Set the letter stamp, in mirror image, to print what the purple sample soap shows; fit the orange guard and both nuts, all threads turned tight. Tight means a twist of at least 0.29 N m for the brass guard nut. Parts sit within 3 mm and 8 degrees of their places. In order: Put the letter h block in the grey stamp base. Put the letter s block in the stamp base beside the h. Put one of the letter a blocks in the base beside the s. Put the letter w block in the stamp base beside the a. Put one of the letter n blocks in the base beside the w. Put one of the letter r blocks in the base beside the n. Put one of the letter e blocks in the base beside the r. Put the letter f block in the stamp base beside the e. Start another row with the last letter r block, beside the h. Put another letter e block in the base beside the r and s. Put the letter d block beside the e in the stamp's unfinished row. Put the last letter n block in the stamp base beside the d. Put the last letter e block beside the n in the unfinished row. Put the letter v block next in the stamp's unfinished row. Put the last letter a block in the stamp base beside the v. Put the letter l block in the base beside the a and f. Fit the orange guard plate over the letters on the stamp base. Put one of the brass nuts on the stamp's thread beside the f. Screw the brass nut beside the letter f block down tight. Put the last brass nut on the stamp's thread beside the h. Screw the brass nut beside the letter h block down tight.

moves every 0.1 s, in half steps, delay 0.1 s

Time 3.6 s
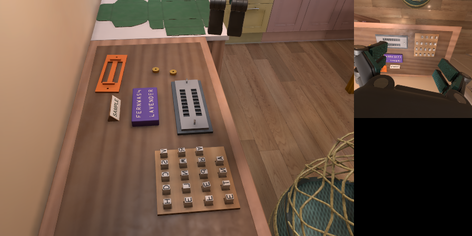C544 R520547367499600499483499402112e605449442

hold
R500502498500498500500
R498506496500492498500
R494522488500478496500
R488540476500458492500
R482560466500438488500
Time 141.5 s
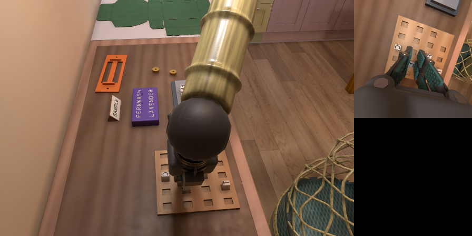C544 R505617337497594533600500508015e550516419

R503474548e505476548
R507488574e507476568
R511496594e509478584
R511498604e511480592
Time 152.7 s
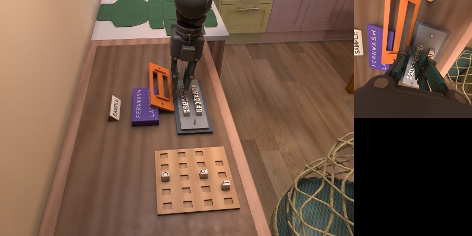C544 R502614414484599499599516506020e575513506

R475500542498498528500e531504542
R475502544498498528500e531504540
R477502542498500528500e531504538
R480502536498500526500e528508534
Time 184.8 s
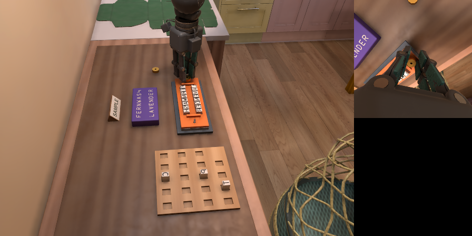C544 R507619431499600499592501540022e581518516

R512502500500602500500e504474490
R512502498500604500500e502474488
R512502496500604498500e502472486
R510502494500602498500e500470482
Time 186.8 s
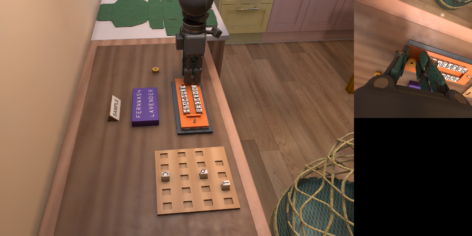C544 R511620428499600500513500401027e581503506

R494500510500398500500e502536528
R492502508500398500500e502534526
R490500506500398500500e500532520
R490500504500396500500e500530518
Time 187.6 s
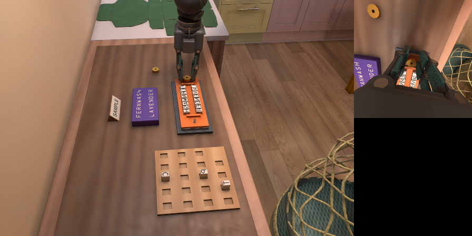C544 R507620431499600499599501514027e581518516

R490500494500396502500e492528504
R490498492500396500500e492524502
R494500490500398500500e492522500
R494500488500398502500e492520500
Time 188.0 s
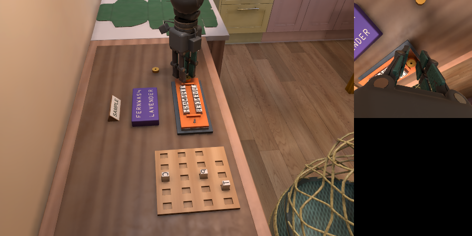C544 R505620430500600499561501579027e579523517

R496500488500396502500e492520500
R498500490500406500500e492520500
R498500492500434500500e496510500
R500500494500462500484e498506500
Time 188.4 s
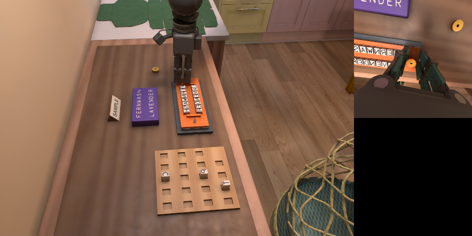C544 R504620428500600499495501600027e578527517

R502498496500484500500
hold
hold
hold
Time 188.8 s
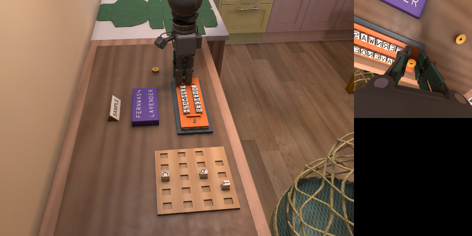C544 R505620427500600499483501599021e578527517

hold
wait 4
R502498502500514500500
R502498504500534500500
R502498508500566500500e504490500
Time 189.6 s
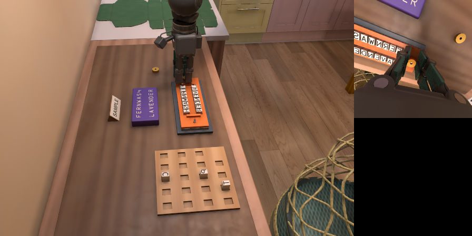C544 R505620427499600499487501599021e578527517

R504498510500592500500e506486502
R506498512500604500500e508480500
R508498510500604500500e510476500
R510498508500604500500e508478498
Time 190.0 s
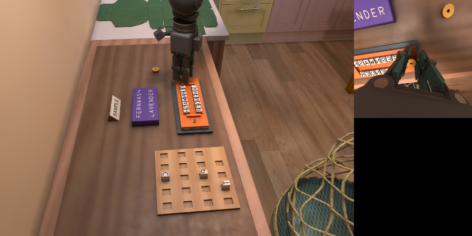C544 R505620429499600499546501589021e579524517

R512498506500604500500e508476498
R512498504500604500500e508474496
R514498502500604500500e506476494
R514498500500602500500e506474492
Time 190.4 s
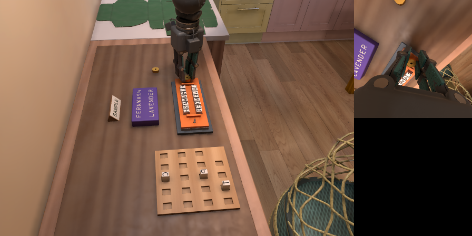C544 R507620431499600500598501522021e581518516

R512498498500602500500e504470488
R512498496500602500500e504470488
R512498494500604500500e502470484
R510498492498604500500e500468480
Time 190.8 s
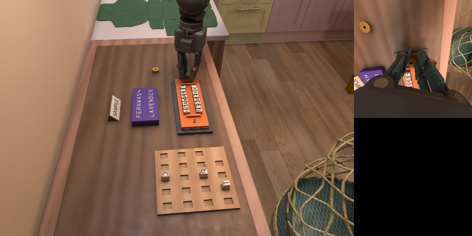C544 R510620431499600500586501448021e582511513

R508498490498602500500e498468478
R506498490500602500500e496468474
R504498490500594500500e498470476
R502498492498570500500
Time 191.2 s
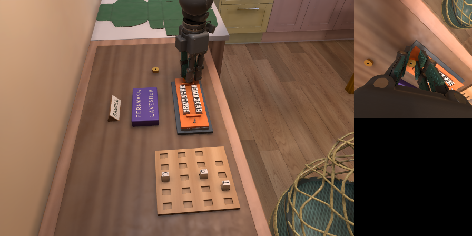C544 R511620429499600500535500406021e581506509

R500498496498542500500
R500498498500520500500
R500498500500506500510
R500498502500500500506
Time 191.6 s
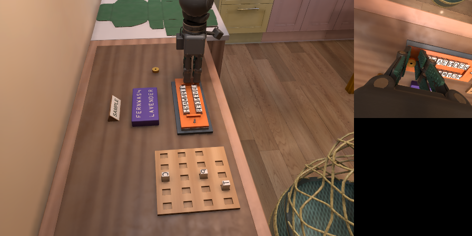C544 R512620427500600500499500400021e581502505

hold
hold
hold
hold
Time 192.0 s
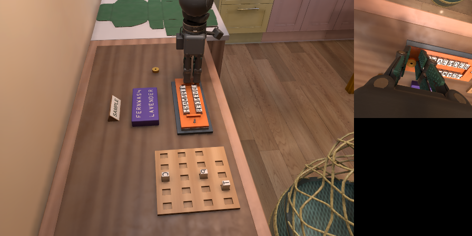C544 R512620428500600500499500400027e581502505

R500498500500496500500
R500500500500482500500
R500500502500462500500e502518516
R498500506500432500500
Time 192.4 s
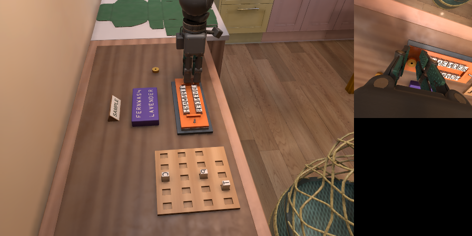C544 R512619428499600500513500401027e581504507

R496500510500408500500e504534528
R494498510500398500500e504534528
R494500508500398500500e502534524
R490500508500398500500e500532520
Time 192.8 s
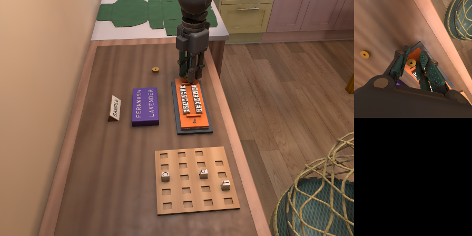C544 R510619430499600500575500434027e582511512

R490500504500396500500e498532518
R490500502500396500500e498528514
R488500500500398500500e496528510
R488500498500398500500e496524508
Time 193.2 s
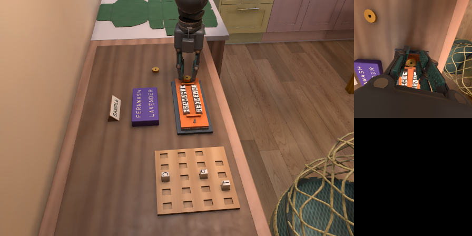C544 R508620431499600499600501495027e581516515

R488500496500396502500e494524506
R490500494500396502500e494526506
R492500492500396500500e492522502
R494500490500398500500e492522502
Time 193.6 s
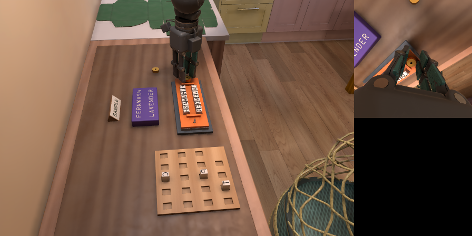C544 R506620430499600499568501573027e580522517

R494498488500398500500e492522502
R496500488500396500500e492522500
R496500490500406502500e494518500
R498500492500434502500e496512500
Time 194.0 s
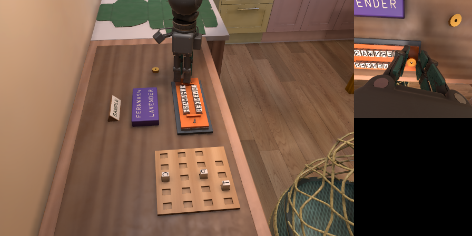C544 R505620428499600499501501600027e578527517

R502500494500462500484e498506500
R502500498500484500500
hold
hold
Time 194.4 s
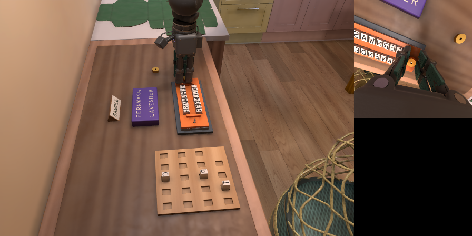C544 R505620427499600499483501599022e578527517

hold
hold
R500498502500514500500
R500498504500534500500
R500498508500566500500e504488500
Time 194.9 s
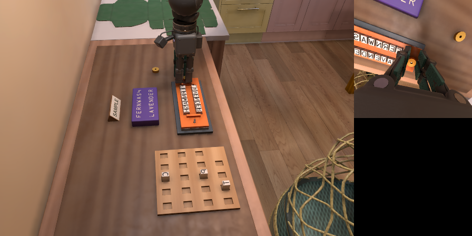C544 R505620427499600499491501600022e578527517

R502500510500592500500e506486502
R504500512500604500500e506484500
R506500510500604500500e508480500
R508500510500604500500e508478498
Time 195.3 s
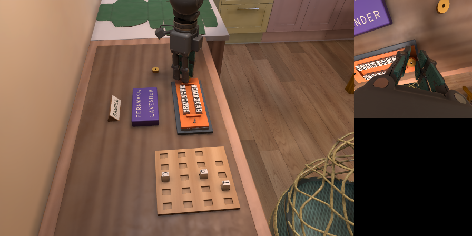C544 R505620430499600499563501578022e580523517

R510500508500602500500e508476498
R512500506500602500500e508476496
R512500504500602500500e508472494
R512500502500604500500e506474492
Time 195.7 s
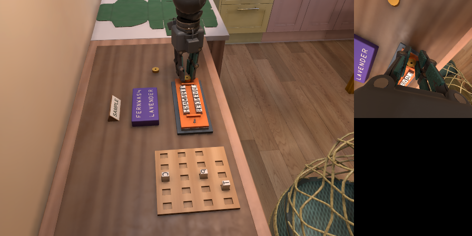C544 R508620431499600500599501513022e581518516

R512500500500604500500e504474490
R512500498500602500500e504470488
R512500496500602500500e502468484
R510498494500604500500e500470482
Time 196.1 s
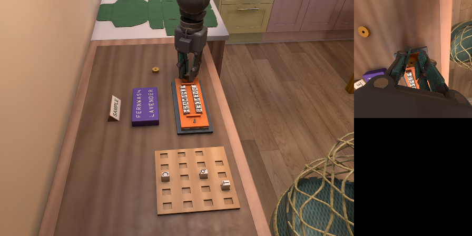C544 R510620430499600500580501440022e582512513

R508498492500604500500e498468478
R506498490500602498500e496466474
R506498490500594498500e496468474
R504498494500570500500e498476480
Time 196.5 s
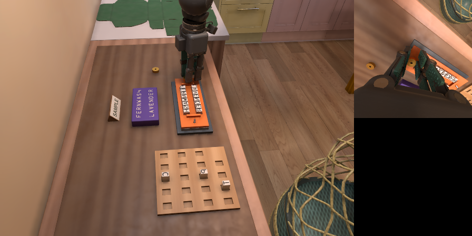C544 R511620428499600500527500404022e581506509

R502498496500542500500
R502498500500520500500
R502498500500506500510
R502498502500500498506
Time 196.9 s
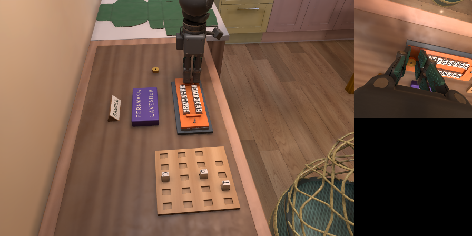C544 R511620427499600500499500400022e581503506

hold
hold
hold
hold
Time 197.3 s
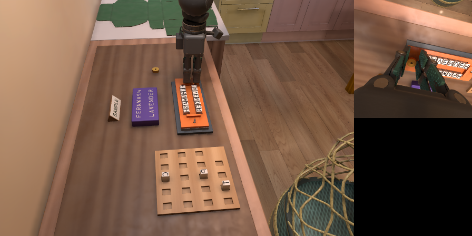C544 R512619428500600500499500400028e581503506

R500500498500496500500
R500500500500482500500
R500500504500462500500e502516514
R498500508500432500500
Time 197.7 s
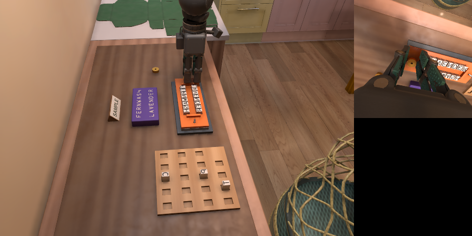C544 R512619428500600500513500401028e581504507

R496500508500408500500e504532526
R494498508500398502500e504536528
R492500508500398500500e502534524
R490500508500398500500e500532520
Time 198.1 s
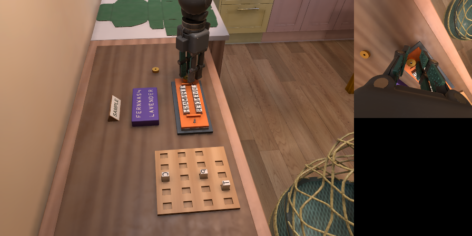C544 R510619430499600500575500434028e582511513

R490502504500396500500e498530516
R490500502500396500500e498528514
R490500500500396500500e498528512
R488498498500396502500e496526508
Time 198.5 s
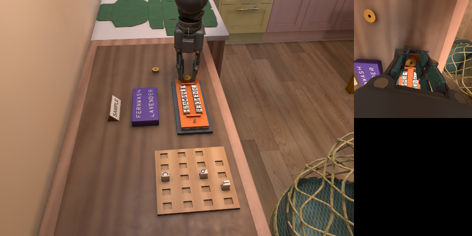C544 R508620431500600499600501505028e581518516

R488500496500398502500e494524506
R490500494500398500500e492524504
R490500492500396500500e492524502
R492500490500396500500e492520500
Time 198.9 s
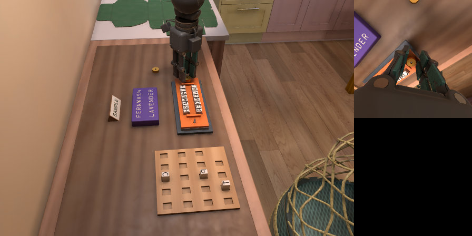C544 R506620430499600499568501573028e580523517

R494498490500398500500e492520500
R496500488500398500500e492520500
R498500488500408502500e494516500
R500500492500432502500e496512500
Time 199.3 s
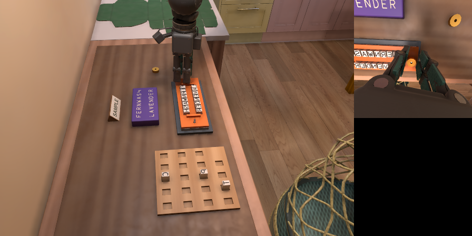C544 R505619428499600499501501600028e578527517

R502500494500460500484e498510502
R500500498
hold
hold
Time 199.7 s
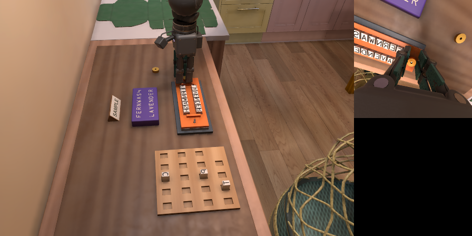C544 R505619427500600499484501599022e578528517

hold
hold
R500500502500514500500
R500500504500534500500
R500500508500566500500e504488500
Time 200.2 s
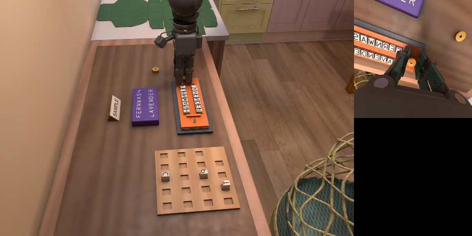C544 R505620427500600499491501600022e578527517

R502500510500592500500e508484502
R504500512500604500500e508482500
R506500512500604500500e510480502
R508500510500604500500e508480500
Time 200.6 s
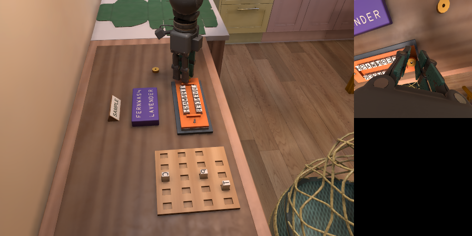C544 R505620429499600499555501584022e579524517

R510500508500604500500e508476498
R510500506500602500500e508476496
R512500504500602500500e508474496
R512500502500604500500e506474494
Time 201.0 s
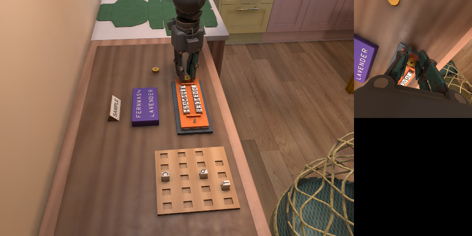C544 R507620431499600499597501523022e581519516

R512500500500604500500e504472490
R512500498500604500500e504472488
R512500496500604500500e502470484
R510500494500602500500e500468480
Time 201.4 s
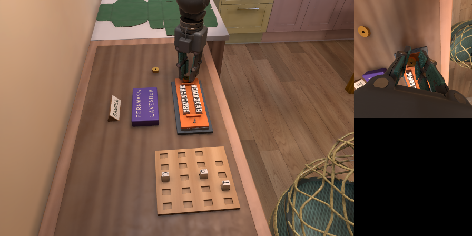C544 R510620430499600499580501440022e582512513

R510500492500602498500e498468478
R508500490500604498500e496468474
R506500490500596498500e496470474
R504500494500570498500e496478480
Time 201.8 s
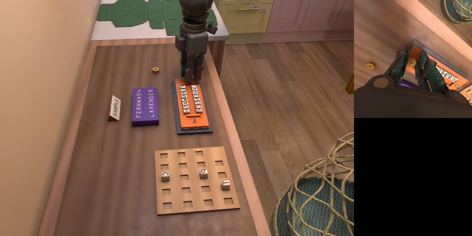C544 R511620428499600500519500402022e581505508

R502500496500542498500
R502500500500520498500
R502500500500506500510
R502500502500500500505
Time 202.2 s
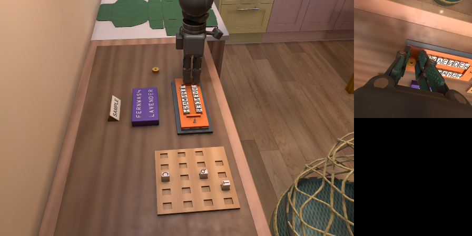C544 R511620427499600500499500400022e581503506

hold
hold
R500498498500496498500
R500498500500484500500
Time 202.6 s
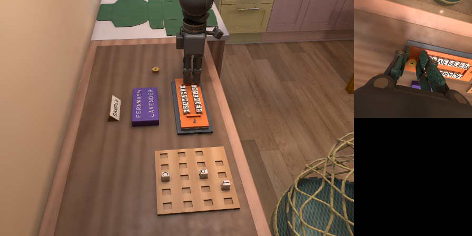C544 R511620428500600500500500400027e581503506

R500500504500462500500e502516514
R500500508500432500500
R496500510500408500500e504534528
R494498510500398500500e504536528
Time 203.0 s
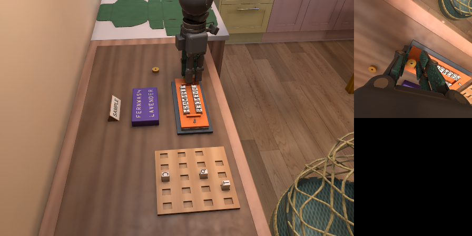C544 R511619429499600500545500411027e582508510

R492500508500396500500e502534524
R490500506500396500500e500530518
R490502504500398500500e498530516
R490500502500398502500e498528514
